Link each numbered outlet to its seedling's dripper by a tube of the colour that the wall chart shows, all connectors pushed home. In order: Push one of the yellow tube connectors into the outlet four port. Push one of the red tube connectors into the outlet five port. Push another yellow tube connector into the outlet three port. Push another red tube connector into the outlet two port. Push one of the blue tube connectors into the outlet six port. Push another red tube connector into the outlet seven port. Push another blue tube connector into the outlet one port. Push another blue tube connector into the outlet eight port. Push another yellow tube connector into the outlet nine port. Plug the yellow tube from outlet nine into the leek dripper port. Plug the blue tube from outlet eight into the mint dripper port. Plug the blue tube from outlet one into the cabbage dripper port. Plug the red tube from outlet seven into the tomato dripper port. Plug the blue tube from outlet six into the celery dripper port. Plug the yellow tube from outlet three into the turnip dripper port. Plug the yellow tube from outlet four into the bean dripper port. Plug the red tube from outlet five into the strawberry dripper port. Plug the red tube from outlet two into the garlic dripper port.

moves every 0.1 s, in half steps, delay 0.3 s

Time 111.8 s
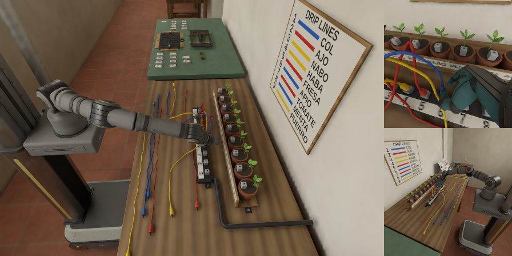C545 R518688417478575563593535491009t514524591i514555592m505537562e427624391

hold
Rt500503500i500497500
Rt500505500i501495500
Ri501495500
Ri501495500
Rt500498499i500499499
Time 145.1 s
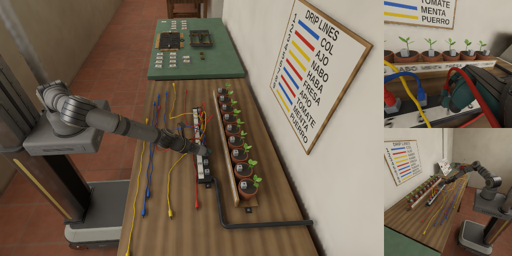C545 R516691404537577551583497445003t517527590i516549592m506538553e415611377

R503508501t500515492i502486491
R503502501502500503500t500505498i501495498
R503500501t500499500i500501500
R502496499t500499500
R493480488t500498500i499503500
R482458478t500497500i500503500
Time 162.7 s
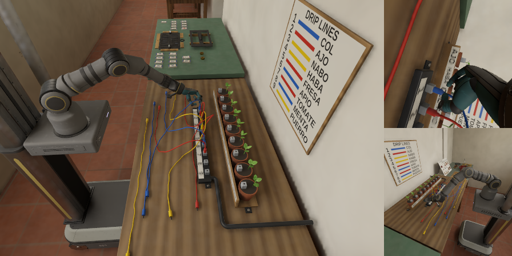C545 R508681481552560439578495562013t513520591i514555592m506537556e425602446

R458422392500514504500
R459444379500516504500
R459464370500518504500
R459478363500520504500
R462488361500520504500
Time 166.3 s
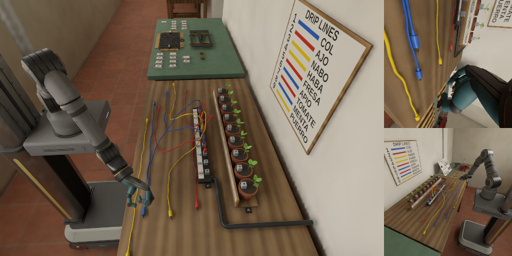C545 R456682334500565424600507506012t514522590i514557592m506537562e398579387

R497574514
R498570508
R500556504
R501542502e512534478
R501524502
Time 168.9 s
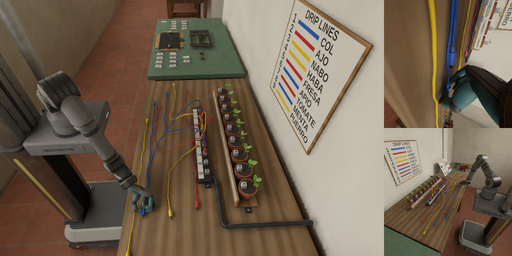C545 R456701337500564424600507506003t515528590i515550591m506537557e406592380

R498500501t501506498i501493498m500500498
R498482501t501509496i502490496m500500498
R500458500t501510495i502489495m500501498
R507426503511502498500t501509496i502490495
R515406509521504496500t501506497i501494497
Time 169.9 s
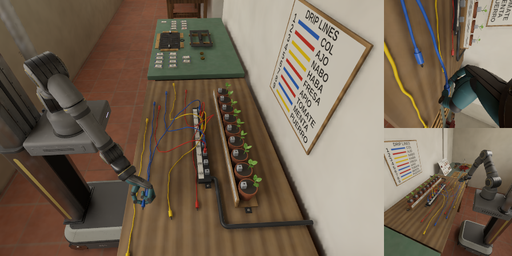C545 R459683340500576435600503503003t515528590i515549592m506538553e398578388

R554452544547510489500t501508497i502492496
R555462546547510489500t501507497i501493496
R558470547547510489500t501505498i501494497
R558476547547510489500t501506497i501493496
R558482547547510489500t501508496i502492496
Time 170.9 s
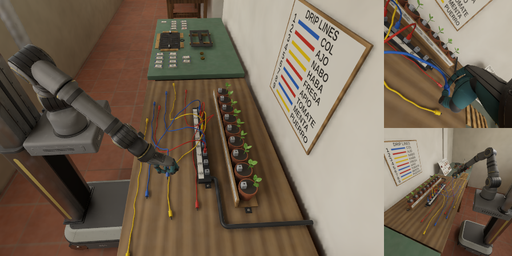C545 R482668361508600497599492486002t515529590i517549592m506538553e392578385

R558500551547510489500e523538473
R559504553547512489500e525542472
R561506556547512489500e525550468
R564508557547512489500
R567512557547510489500
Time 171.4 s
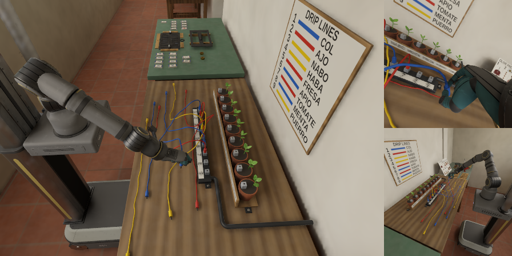C545 R494668373516594530596491475003t515528590i515549592m506538553e397585380

R572522559547510489500
R575536559545510488500
R570558551532508491500
R559576538520506494500
R538578523
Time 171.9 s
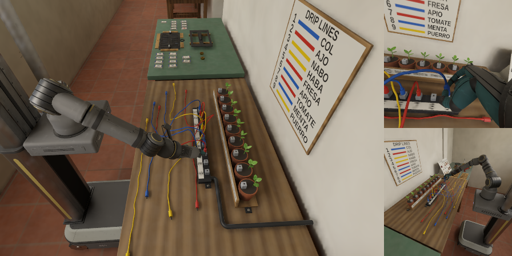C545 R508671386526577558594495465003t515528590i515549592m506538553e404599373

R519568512
R507544503
Rt501508496i501492495
R500506500t501505498i501495497
hold
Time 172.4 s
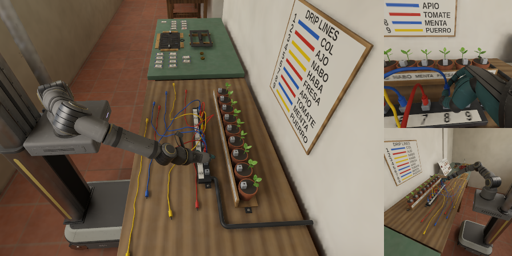C545 R517685391529571565593496463003t515528590i515549592m506538553e411614372

hold
hold
hold
hold
hold
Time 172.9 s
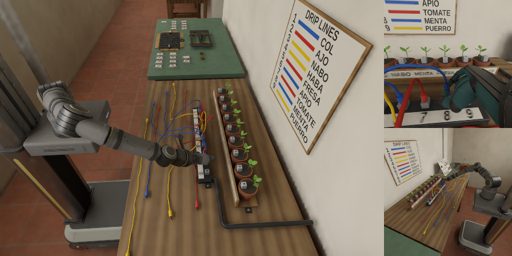C545 R517685391529571564593496462003t515528591i515549592m506538553e411615372

hold
hold
hold
hold
hold
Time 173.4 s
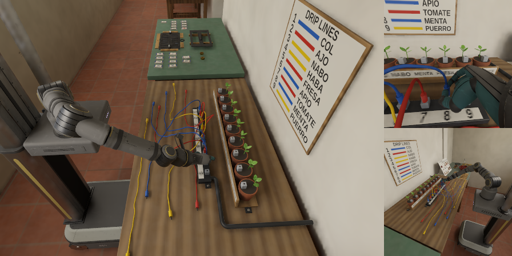C545 R517685391529571564593496462003t515528591i515549592m506538553e411615372

R500504500509500504500
R500508500516500507500
R500512500516500507500
R500514500
R499514503
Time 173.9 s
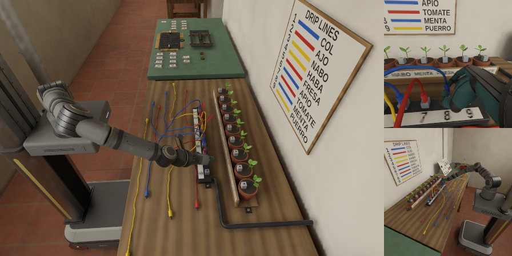C545 R516686391528569567593499462003t515528591i515549592m506538553e411616372

R498512501
hold
R500504500i501494497
Rt501506497i501493496
Rt501508497i502492496
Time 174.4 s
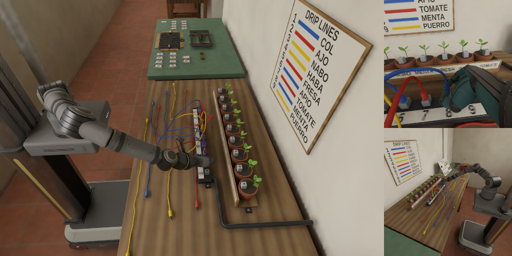C545 R516688392527566570593502462003t515528590i515550592m506538553e412618372

Rt501509496i502491495
Rt501510495i502490494
Rt501511495i501489494
hold
Rt501510495i501490494
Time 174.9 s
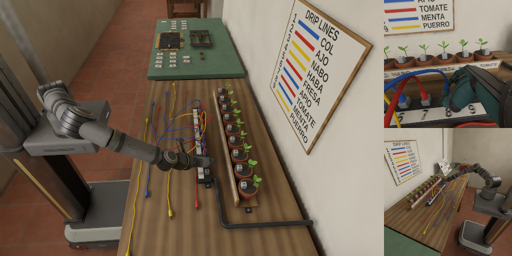C545 R516688392527567570593502462003t516529590i517549591m506538553e412618372

Rt501511495i502489494
hold
Rt501509496i500490494
Rt500510495i498490494
Rt501511495
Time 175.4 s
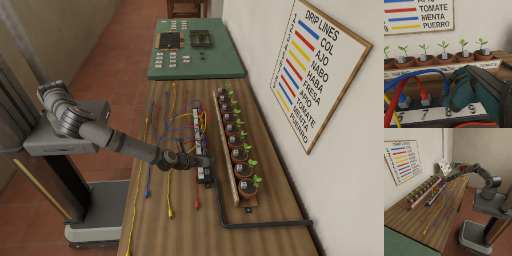C545 R516688392527567570593502462002t516529590i519548591m506538553e412618372

R500502500
hold
Rt502514492i503486491
R498508501t502518490i504483488
R498510501498500501500t502518489
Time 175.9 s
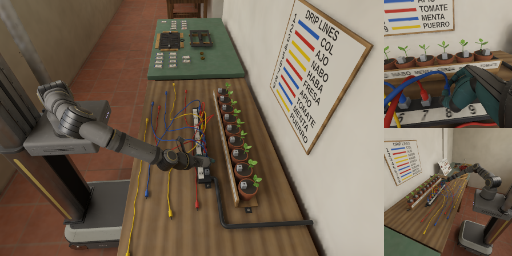C545 R517688392527566570593502462002t515529590i515549592m506538553e412618372

R498514501495500503500t502519489i504482487
R499514503492500503500
R497514502492504498500
R497514502494506494500
R496516500502508492500
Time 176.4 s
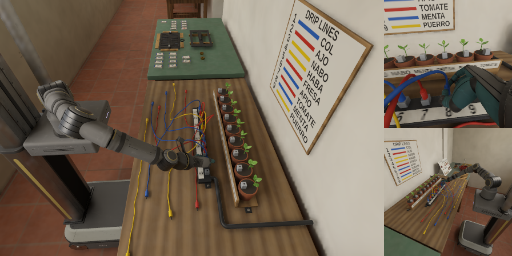C545 R517689392527568568593501462002t516529590i515549591m506538553e413618373

R494514499507510493500
R496516498512510500500
R499516498510510508500
R500516500504510514500
R501516502497510514500
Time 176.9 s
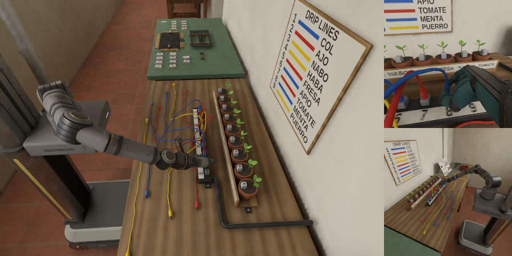C545 R517690392534566567590497457002t517529590i516550591m506538553e409622369

R498514501492512510500
R497514502489512505500
R495516503492510498500
R497512502497510492500
R496512500503510493500
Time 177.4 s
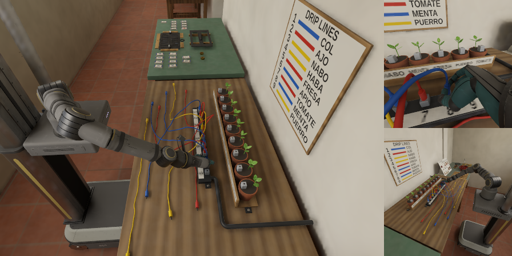C545 R517691392534569563587502450002t518530590i515549591m506538553e411618371

R497512499506510499500
hold
hold
hold
hold
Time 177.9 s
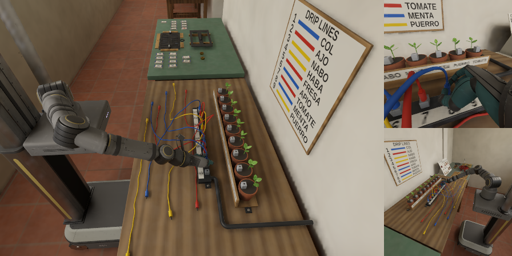C545 R517691392541568561583500445001t517530590i516550591m506538553e407623368

hold
hold
hold
hold
hold
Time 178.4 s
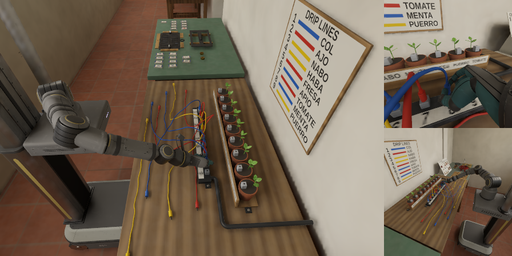C545 R517691392541568561583500445002t517530590i516550591m506538553e407623368

hold
hold
R497506499t500514492i503485491
R497502499t500505498i501494498
R497500499t500499500i500501500
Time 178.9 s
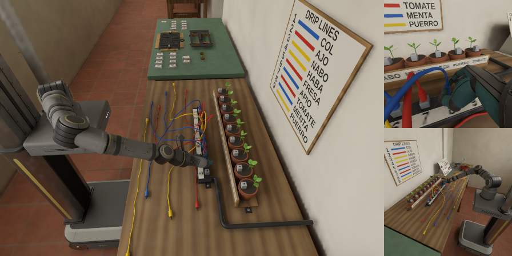C545 R517691392541568561583500445002t517530590i516550591m506538553e407623368

R496498498t500498500
R490484485t500498500i500502500
R480464472t500497500
R469430465497500502500t499494501i499505500m500500501
R461404468490496504500t498495501m500499504
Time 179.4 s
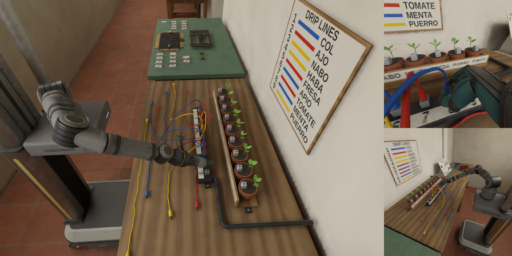C545 R516691391541568561583501444005t517528590i515552592m506538553e407621368

R453392463478492507500t498497500m500500505
R449396456467488511500t498499500m500500505
R446408444459488514500m499500505
R448422436456486516500
R446438430456486516500m500499503
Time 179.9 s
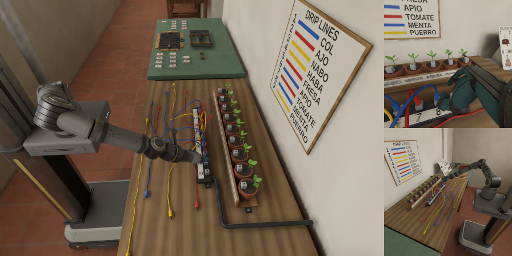C545 R508673383537575555585497447012t515522590i514556592m506538558e401599371

R447452427456486516500
R446466425456486516500
R447478427456486516500
R447488427456486516500
R446496430456486516500
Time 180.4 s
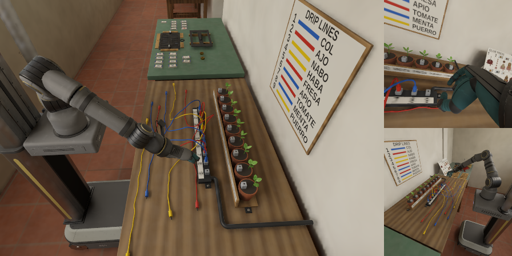C545 R495660366522593529591491459012t515522591i514557592m505537562e397581384

R448500431457486515500
R448504431457486515500
R448508431457488515500
R449510430456488516500
R448514431456486516500
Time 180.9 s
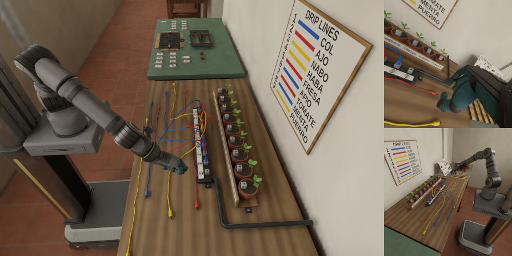C545 R485660352512599503595490470012t515522591i514557592m505536562e394577388

R448514431456486516500
R448516431456486516500
R446518430456486516500
R445520428456486516500
R444524426457488515500
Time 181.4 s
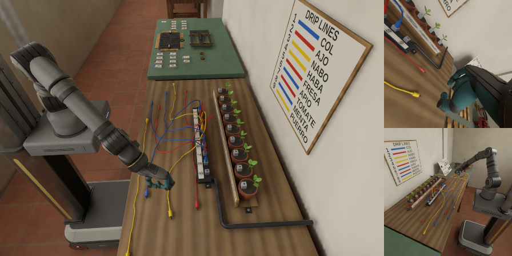C545 R473662337502596472598493482012t515522591i514557592m505536562e392575389

R443528425457488515500
R441532421456486513500
R437538419456486516500
R435544416457486515500
R437552414462490512500e484542444
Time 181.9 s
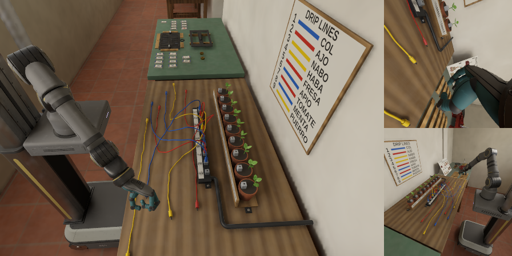C545 R460668318497580440600500495012t515522591i514557592m505536562e391577385

R442558416470492509500e480552437
R458558429e483554442
R476552451
R490534473
hold
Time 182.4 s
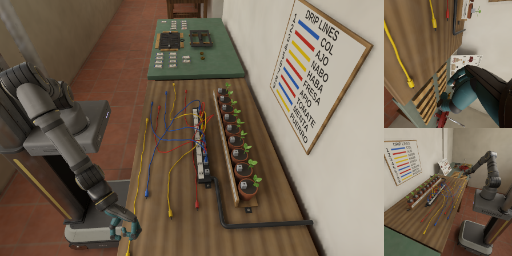C545 R449677302496565424600507500012t515522591i514557592m505536562e388586374

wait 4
R503500501
hold
hold
R501500502
hold
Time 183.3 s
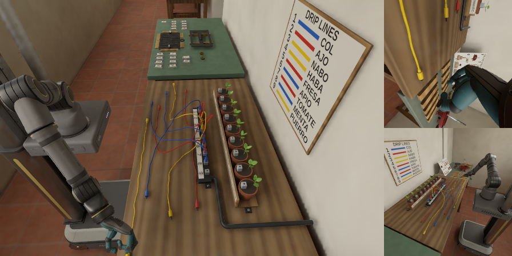C545 R448682298496565424600507500012t515522591i514557592m505536562e387590371

hold
R502516503500498500500
R503534508500496500500
R502558511500494500500
R502570511498494501500
R501574509
R503568508500496500500
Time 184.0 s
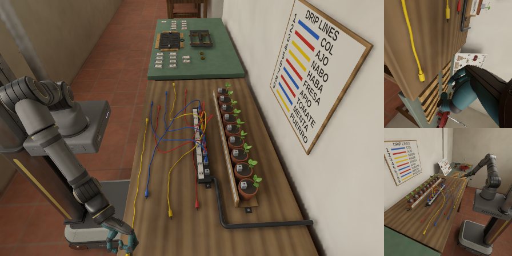C545 R448685299497565424600507502012t515522591i514557592m505536562e388593369

R503554505
R503540501
R501524502
hold
hold
